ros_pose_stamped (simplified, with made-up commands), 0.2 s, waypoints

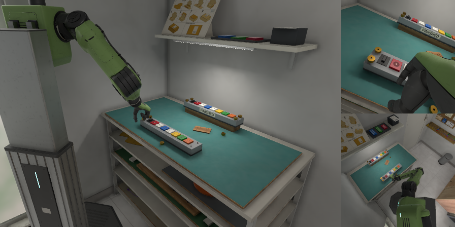R 273 -339 948, 9 22 -97, 78 -63 -7, 23, tips 15 20 124, 15 73 125, 6 43 74, -10 40 66. Base. Camera -815 -738 1483, 90 18 -40, 20 -98 1
pose: {position: {x: 0.2734, y: -0.3393, z: 0.9484}, orientation: {x: -0.897, y: -0.425, z: -0.088, w: 0.080}}
gripper: {position: 0.0229}
thumb: {thumb_x: 0.0150, thumb_y: 0.0202, thumb_z: 0.1239}
index: {index_x: 0.0148, index_y: 0.0729, index_z: 0.1251}
middle: {middle_x: 0.0062, middle_y: 0.0433, middle_z: 0.0742}
ring: {ring_x: -0.0099, ring_y: 0.0403, ring_z: 0.0662}
base: {forward: 0.0000, left: 0.0000, turn_left: 0.000}

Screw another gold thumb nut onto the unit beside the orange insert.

pose: {position: {x: 0.2643, y: -0.3616, z: 0.9426}, orientation: {x: -0.924, y: -0.372, z: -0.057, w: 0.070}}
gripper: {position: 0.0235}
thumb: {thumb_x: 0.0151, thumb_y: 0.0200, thumb_z: 0.1240}
index: {index_x: 0.0145, index_y: 0.0733, index_z: 0.1253}
middle: {middle_x: 0.0062, middle_y: 0.0433, middle_z: 0.0744}
ring: {ring_x: -0.0099, ring_y: 0.0402, ring_z: 0.0663}
